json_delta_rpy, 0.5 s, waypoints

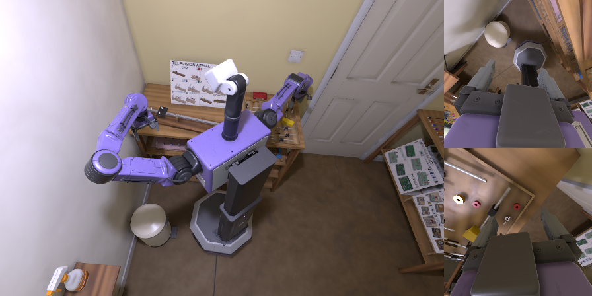R 225 -804 62, 0 0 -100, 0 -100 0, 94. L 380 251 323, 0 0 -100, 0 -100 0, 94. Base. Camera -360 406 1233, 41 -37 -83, -60 -80 6

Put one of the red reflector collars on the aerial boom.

{"right": {"position": {"x": -3.9, "y": -1.6, "z": -0.3}, "rotation": {"roll": 0.0, "pitch": -0.1, "yaw": 0.0}}, "left": {"position": {"x": -0.5, "y": -1.4, "z": 0.2}, "rotation": {"roll": 0.1, "pitch": -0.1, "yaw": 0.0}}, "base": {"forward": 2.5, "left": 0.0, "turn_left": 0.7}}
